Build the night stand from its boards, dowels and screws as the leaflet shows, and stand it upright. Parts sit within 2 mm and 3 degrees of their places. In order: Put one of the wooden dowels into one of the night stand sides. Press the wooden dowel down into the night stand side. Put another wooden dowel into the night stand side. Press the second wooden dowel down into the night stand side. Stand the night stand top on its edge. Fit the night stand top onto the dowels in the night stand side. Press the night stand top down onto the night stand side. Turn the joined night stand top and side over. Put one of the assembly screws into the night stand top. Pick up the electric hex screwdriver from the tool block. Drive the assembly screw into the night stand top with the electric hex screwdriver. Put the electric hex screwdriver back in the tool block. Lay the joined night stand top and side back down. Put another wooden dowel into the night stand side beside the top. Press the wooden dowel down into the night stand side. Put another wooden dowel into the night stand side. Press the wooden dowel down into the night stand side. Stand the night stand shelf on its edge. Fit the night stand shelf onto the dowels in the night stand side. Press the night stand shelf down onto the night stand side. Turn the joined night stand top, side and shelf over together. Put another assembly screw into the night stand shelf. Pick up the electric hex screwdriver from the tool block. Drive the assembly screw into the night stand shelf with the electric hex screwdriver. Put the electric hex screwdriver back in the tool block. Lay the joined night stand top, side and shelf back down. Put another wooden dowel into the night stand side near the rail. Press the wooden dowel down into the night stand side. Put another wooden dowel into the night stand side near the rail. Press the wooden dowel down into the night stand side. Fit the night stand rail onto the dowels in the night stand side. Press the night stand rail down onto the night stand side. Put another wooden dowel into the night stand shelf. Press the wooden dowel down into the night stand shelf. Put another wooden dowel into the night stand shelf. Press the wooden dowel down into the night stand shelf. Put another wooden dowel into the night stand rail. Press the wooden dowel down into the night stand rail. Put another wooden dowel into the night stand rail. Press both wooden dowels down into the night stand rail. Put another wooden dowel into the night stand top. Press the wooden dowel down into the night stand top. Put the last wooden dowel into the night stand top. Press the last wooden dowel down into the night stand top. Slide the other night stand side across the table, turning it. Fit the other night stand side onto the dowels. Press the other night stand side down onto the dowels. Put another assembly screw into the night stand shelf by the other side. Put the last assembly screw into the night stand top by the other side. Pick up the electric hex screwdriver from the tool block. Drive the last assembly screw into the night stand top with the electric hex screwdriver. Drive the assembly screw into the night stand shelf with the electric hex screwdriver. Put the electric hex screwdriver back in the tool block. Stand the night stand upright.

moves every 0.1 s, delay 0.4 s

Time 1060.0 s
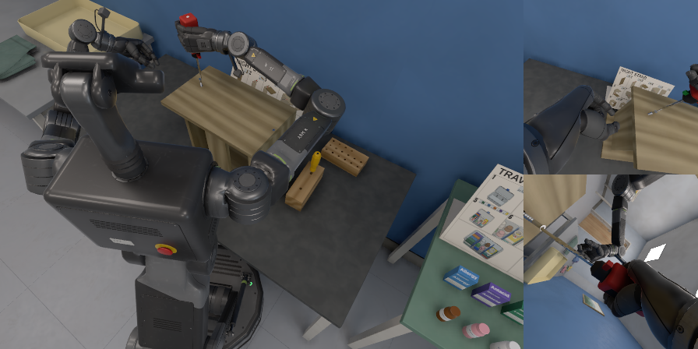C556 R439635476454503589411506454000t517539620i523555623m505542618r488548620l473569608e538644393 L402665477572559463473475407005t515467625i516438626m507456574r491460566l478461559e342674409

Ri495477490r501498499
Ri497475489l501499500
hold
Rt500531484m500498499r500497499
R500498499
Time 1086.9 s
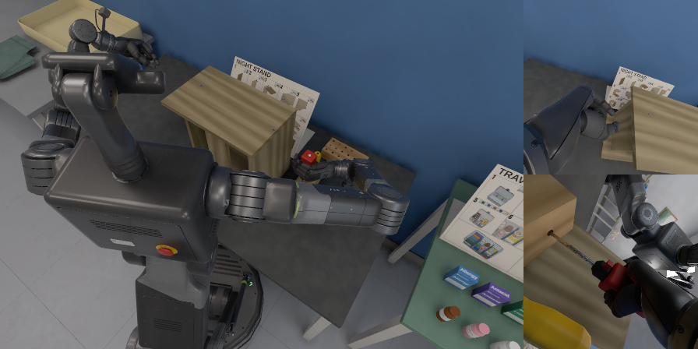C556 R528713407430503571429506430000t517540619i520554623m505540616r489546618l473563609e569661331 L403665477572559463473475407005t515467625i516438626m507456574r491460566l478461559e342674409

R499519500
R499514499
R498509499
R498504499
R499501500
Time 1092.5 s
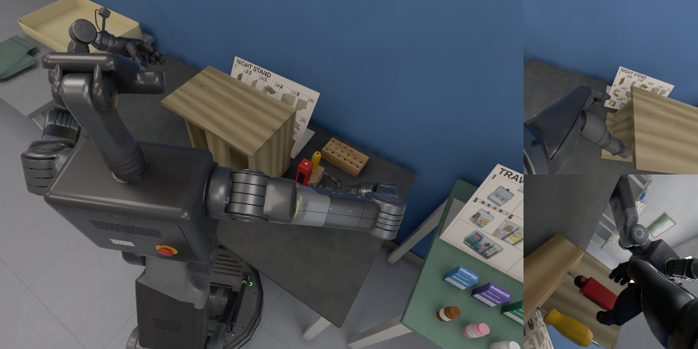C556 R547724391430505571429506430070t514504624i521589625m504589625r488589621l473588609e568664329 L403665477572559463473475407096t515512623i521396625m504394625r487394622l472396603e342674409

B483533463
B479540456
B476546449
B473552442
B471556436
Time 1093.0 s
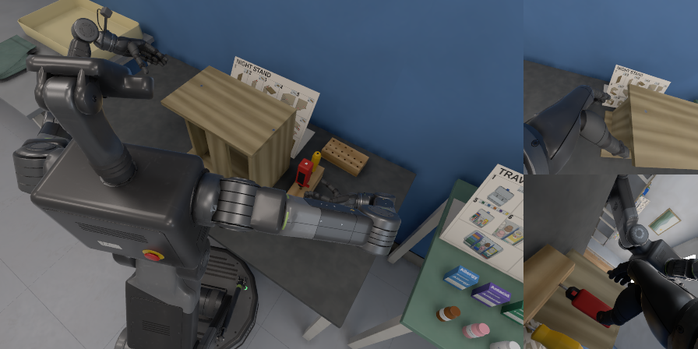C556 R543724380435505576425506435070t514504624i521589625m504589625r488589621l473588609e561664319 L404665475569559458467475409096t516513623i521396625m504394625r487394622l472396602e339674411

B470559433
B469563429
B468564429
B467565427
B468563429
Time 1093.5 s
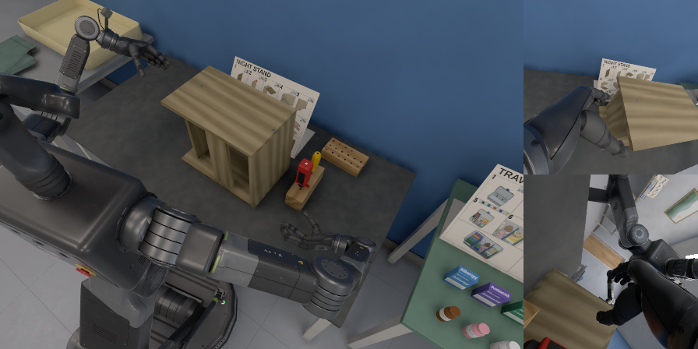C556 R521724349452505587413506451070t514504624i521589625m504589625r488589621l473588609e529664287 L405665470559559445449475418096t515513623i521396625m504394625r487394622l472396602e330674420

B469561431
B470559433
B473555438
B475550444
B477543452
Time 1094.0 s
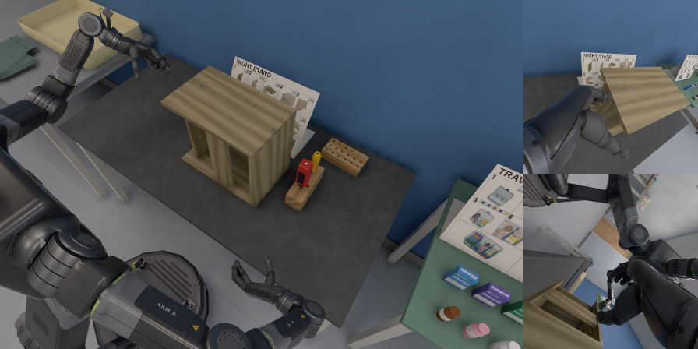C556 R486724316476505597403507476070t514504624i521589625m504589625r488589621l473588609e478664255 L405664464543559432429475434096t515513623i521396625m504394625r487394622l472396602e320674435

B480536459
B484530466
B488523474
B492514484
B496506492
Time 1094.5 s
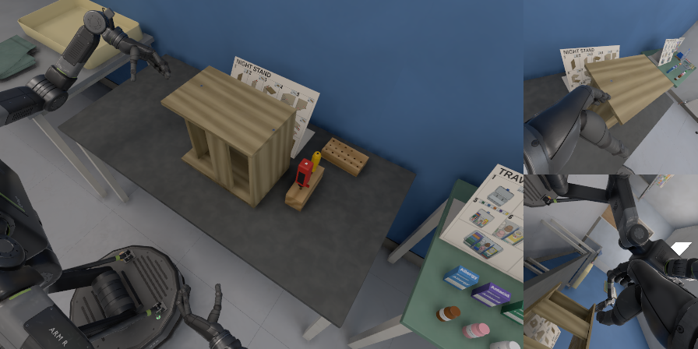C556 R452723299497505600400507496070t514504624i521589625m504589625r488589621l473588609e430664240 L404665460528559424417475450096t515513623i521396625m504394625r487394622l472396602e315674449

hold
hold
hold
hold
hold
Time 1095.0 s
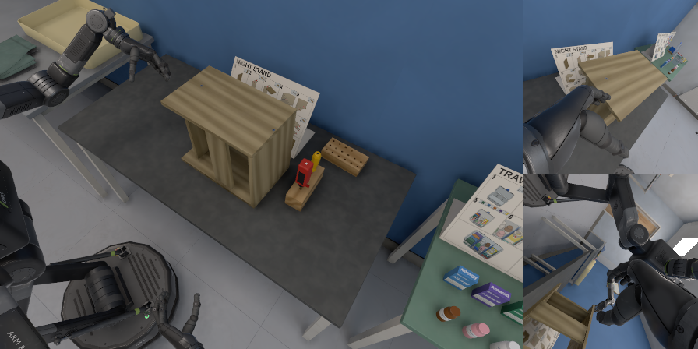C556 R441723294504505600400507503070t514504624i521589625m504589625r488589621l473588609e410664236 L403665458523559422414475456096t515513623i521396625m504394625r487394622l472396602e313674455

hold
hold
hold
hold
hold
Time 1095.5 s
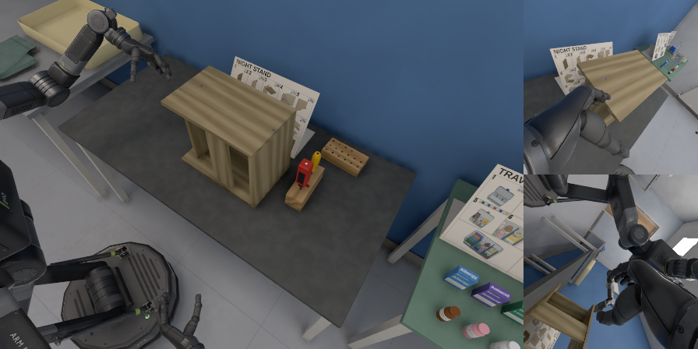C556 R442724294503505600400506503070t514504624i521589625m504589625r488589621l473588609e411664236 L404665458523559423414475456096t515513623i521396625m504394625r487394622l472396602e314674455

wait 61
R501499504500501500500t501504500i500497500m500497500r500497500l499500500 L499499499503503501500t499492501i500502500m500503500r500502500l500501501
R503498509500502500500t501506500i500495500m500495500r500494500l499498500 L499498497507506501500t499487501i500508500m500509500r500508500l500505503
R505498515499503500500t500506500i500495500m500495500l499498500 L500496495511510502500t500484501i500510500m500513500r500511500l500508504
R506498518499504499500t500506500i500495500m500495500r500495500l500500499 L500496494514513503500t500487500i500508499m500513500r500511500l500509504
R507499519499504499500t500501500i500499500m500500501l499502498 L500495493515515504500t500487500i500509499m500512500r500511500l500509504
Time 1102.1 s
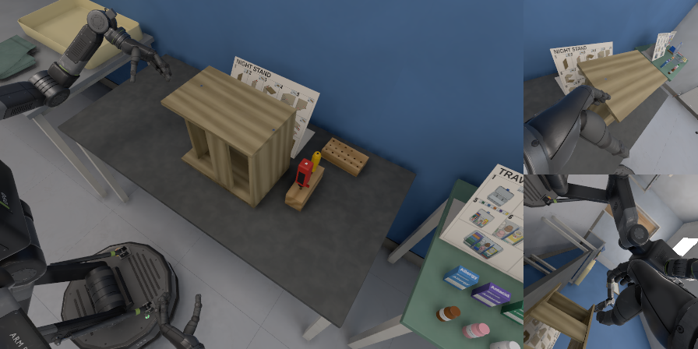C556 R442724294504505600400506503070t514504624i521589625m504589625r488589621l473588609e411664236 L404665458523559423414475456096t516513623i521396625m504394625r487394622l472396602e314674455

R507498520499504499500t501512499i500494500m500497500r500498500l499501498 L500495492515515504500t500493500i500512500m500512500r500511500l500507503
R507498520499504500500t500502500i500498500l499505498 L500495492515515503500t500494500i500506500m500505500r500511500l501510502
R507498520499504500500t500510499i500494499m500496499l500500499 L500496492515515503500i500506500m500505500r500504500l501506501
R506498520499504499500t499496501i500501500m500499500 L499496492515516503500t500491500i500504500m500501500r500504500l500505500
R507498520499505499500 L499496491515516504500t500499500i500502500m500502500l500499499
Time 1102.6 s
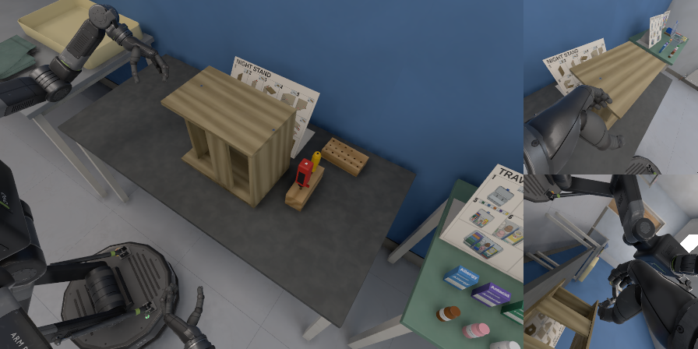C556 R444724300508506599401507508056t515511624i521582625m504583625r488582621l473583611e411664237 L404664456508573432408478467067t515492624i521410625m504411625r487408622l472406608e318668456

R507498520499505499500 L500496491514516504500t501492500i500505500m500503500l500501499
R507499520499505500500t500498500 L500497491514516504500t500504500i501500500m500501500l500501500e510483500
R506498520499504500500 L500497491514516503500i500499500e507480502
R506498519499504499500 L499497491514516503500e507482501
R507498519499504499500 L499497491513516503500t500502500i500499500e506481501
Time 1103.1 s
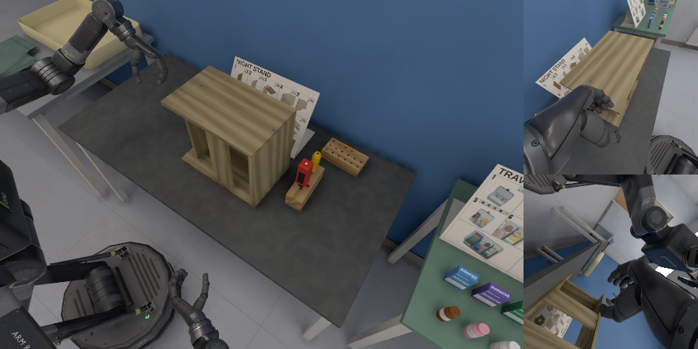C556 R449723310515508599401508515050t515515625i521580625m504580625r488581621l473583609e412665238 L404663452488587453403479486049t515483624i521420625m504418625r487419622l473416609e325661456

R506499520499504499500 L499498490513516504500e506480501
R506498520500504500500 L500498491513517504500e504477501
R506497520500505499500 L500498490513517504500e506480499
R507497519499505499500 L500498490513517504500e506482498
R507499520499504499500 L499499490512517504500e506483498
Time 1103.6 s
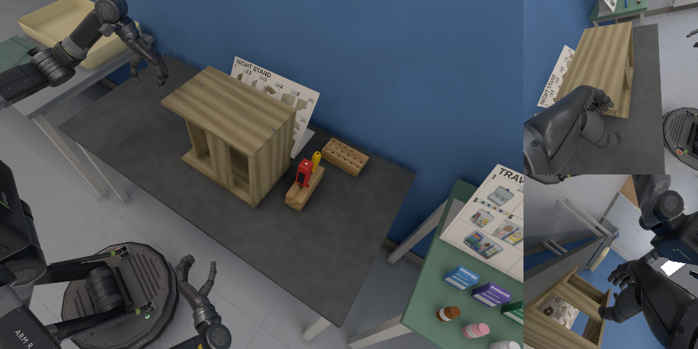C556 R453723319522509597403509522052t515513625i521580625m504581625r488581621l473583609e413667240 L404662449473594480404474507052t515486624i521420625m504419625r487419622l473417609e329652456

R506498520499504500500 L499499491512517504500e507485497
R506498520499504500500 L499500491512517504500e506484497
R506498520499504500500 L499501490513517504500e505484497
R507499520499504499500 L499501490512517504500e507486496
R507498519499505499500 L500501490512517504500e508488495
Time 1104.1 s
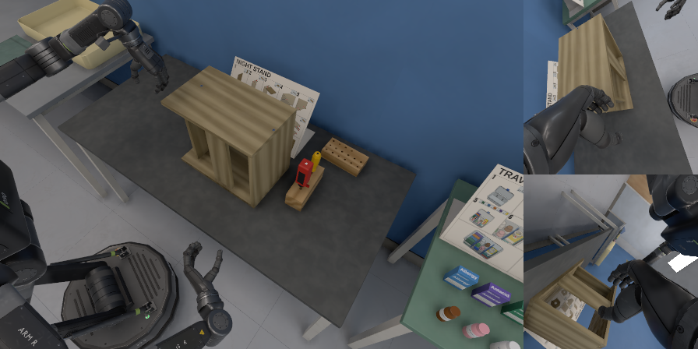C556 R457723328529510595405510528052t515513625i521580625m504581625r488581621l473583609e414668243 L404662445465593509411464527052t515487624i521420625m504419625r487419622l473417609e332643456

R507497519499505499500 L500501491512517505500e507484495
R506498520499504500500 L500502491512517505500
R506498520499504500500 L500503490512517505500
R507498520499504499500 L500504490512517505500e509492494
R507498520499505499500 L501504491512517505500e508486493
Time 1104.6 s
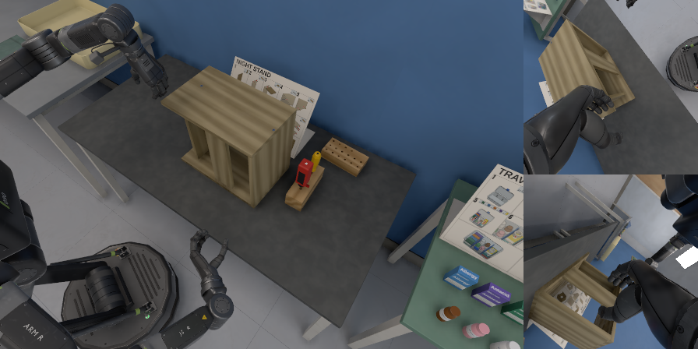C556 R461723338536511593407511535052t515513625i521580625m504581625r488581621l473583609e416671246 L404663441465586538424451542052t515487624i521420625m504419625r487419622l473417609e335636454

R506499520499505499500 L501505491512517505500e508487493
R506498520499504500500 L501505491511517505500e510491492
R506499520499504500500 L501507490512517506500
R507498520499504500500 L501506491512517506500
R507497520499504499500 L502506491512516506500
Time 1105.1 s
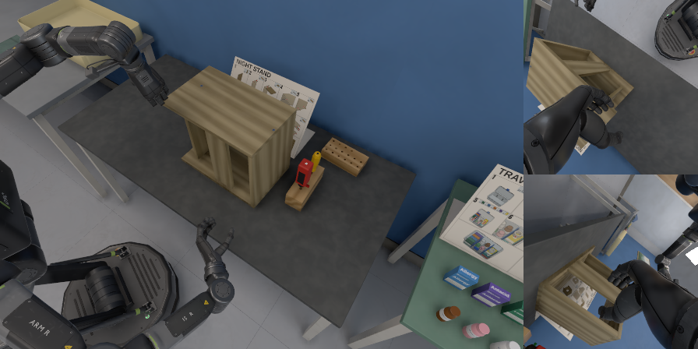C556 R466723347543512590410512541052t515513625i521580625m504581625r488581621l473583609e418673250 L405664438473572564442435549052t515487624i521420625m504419625r487419622l473417609e338630451

R507497520499505499500 L502507491512516506500e511492490
R506498520499505499500 L503509491512516506500e509487490
R506498519499504499500 L503509491512517506500e510488489
R507498520499504499500 L504510491512517507500
R507498520499504500500 L505511491512516507500
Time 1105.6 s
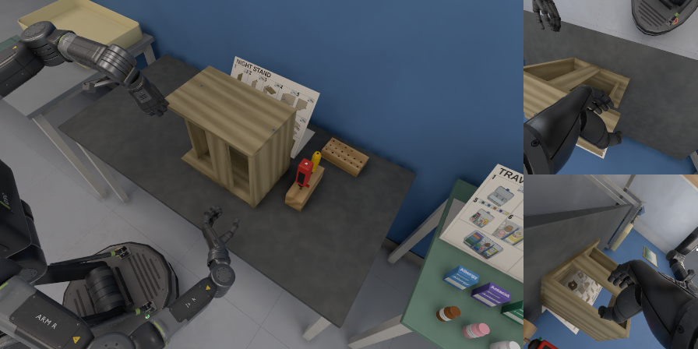C556 R470723357549513586413513547052t515513625i521580625m504581625r488581621l473583609e420675256 L407667434488556582463420548052t515487624i521420625m504419625r487419622l473417609e343628447

R506499520499504500500 L506511492513516507500
R507499518499504500500 L507512493513516507500
R507499518500503500500 L508513492513516507500
R508497517500502499500 L509513492513515506500
R508498517500502499500 L511514492514515507500
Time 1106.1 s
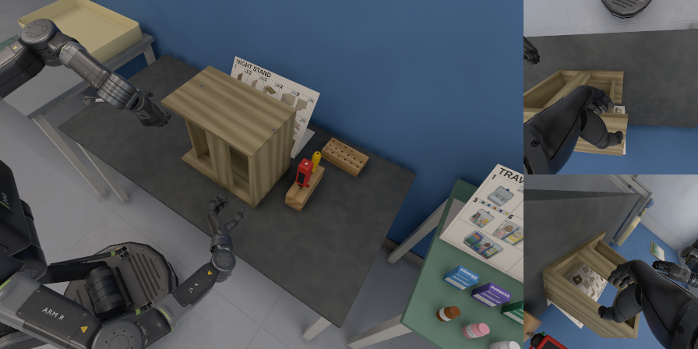C556 R474722366555514582417515553052t515513625i521580625m504581625r488581621l473583609e422677262 L411671430507537593484409537052t515487624i521420625m504419625r487419622l473417609e348624442

R508498515 L513514493514515507500
R508499515 L516514493515514507500
R508498514 L518513493514513506500
R507499511 L516510495512511505500
R505498508 L512507496509508504500
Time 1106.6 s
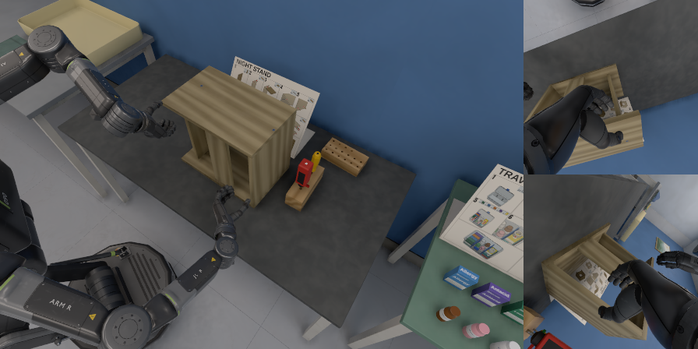C556 R478722374559514580419516557052t515513625i521580625m504581625r488581621l473583609e424679269 L416677426528517594502402517052t515487624i521420625m504419625r487419622l473417609e354625436

L506503498505505502500e505508495
R499498502 Le502507499
hold
hold
hold
